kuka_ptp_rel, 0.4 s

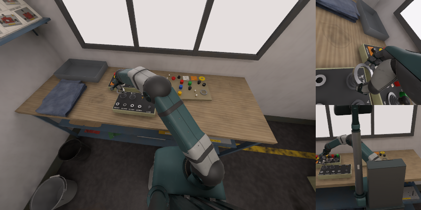R joints -46 50 70 23 0, 556 527 127, 0 0 -100, 70 71 0, 53, tips 15 11 124, 24 79 126, 6 78 125. Torso joints 607. Base. Camera 11 180 747, 57 5 -82, 9 -100 0

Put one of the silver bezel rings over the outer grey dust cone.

PTP_REL {A1 0.31, A2 1.66, A3 0.57, A4 -2.45, A5 1.58}
GRIP(38.4)
